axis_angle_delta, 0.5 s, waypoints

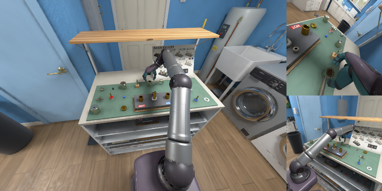R 683 -2 84, 0 0 -100, 0 100 0, 54, tips 15 13 124, 23 81 125, 6 82 125, -10 41 66, -21 39 59. Base. Head -7 46. Camera 23 143 579, 69 -9 -72, -13 -99 0

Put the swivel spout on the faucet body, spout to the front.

position: 0.0 0.0 -2.4; rotation: -0.35 -0.85 -0.40 0.3; gripper: 5.3; thumb: 0.0 0.0 0.0; index: 0.0 0.0 0.0; middle: 0.0 0.0 0.0; ring: 0.0 0.0 0.0; little: 0.0 0.0 0.0
base: 0.0 0.0 0.0
